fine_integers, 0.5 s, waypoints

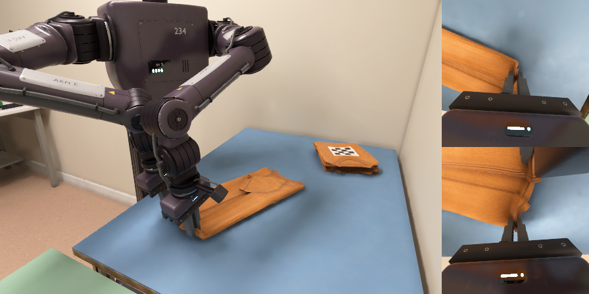R 301 -99 24, -2 20 -98, 33 -92 -19, 7. L 419 -92 23, -12 17 -98, 34 -92 -20, 8. Base. Camera 887 -313 431, -78 50 -37, 54 84 0
30056,-9872,2350,-28963,-4990,-283,732,41935,-9195,2290,-29070,-5238,1310,832,0,0,0

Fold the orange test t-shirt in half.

30207,-10563,6350,-28994,-5015,-296,786,42086,-9886,6290,-29100,-5132,1274,787,-71,38,6
